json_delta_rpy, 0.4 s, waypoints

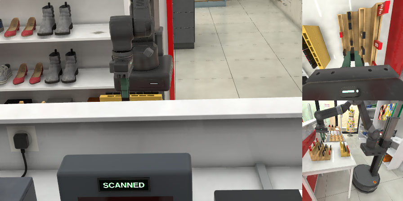R 680 14 195, 1 0 -100, 100 -1 1, 11. Base. Camera 2020 252 751, -91 -10 -40, -9 99 -5

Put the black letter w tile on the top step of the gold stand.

{"arm": {"position": {"x": -142.0, "y": 43.3, "z": -3.4}, "rotation": {"roll": 0.2, "pitch": 0.6, "yaw": 1.2}, "grip": 0.06}}
